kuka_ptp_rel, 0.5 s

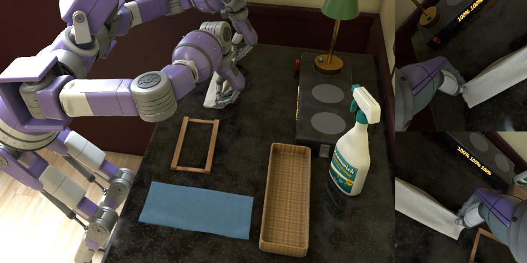R joints 137 8 -89 86 -93 90 -103, 503 83 31, -38 -1 -93, 93 1 -38, 0, tips 16 39 125, 21 51 126, 6 50 125, -12 47 121. L joints 108 63 -52 102 79 -102 33, 500 318 29, -39 -1 -92, -92 -1 39, 0, tips 17 -41 125, 21 -54 126, 3 -46 125, -12 -47 121. Torso joints 296. Base. Camera 710 -1048 909, -18 73 -66, 97 24 0

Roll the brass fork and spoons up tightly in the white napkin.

R: PTP_REL {A1 -0.77, A2 -0.79, A3 0.21, A4 -3.47, A5 1.46, A6 0.43, A7 -2.60}
L: PTP_REL {A1 0.69, A2 -2.03, A3 -0.66, A4 -3.43, A5 0.21, A6 -1.54, A7 -1.23}
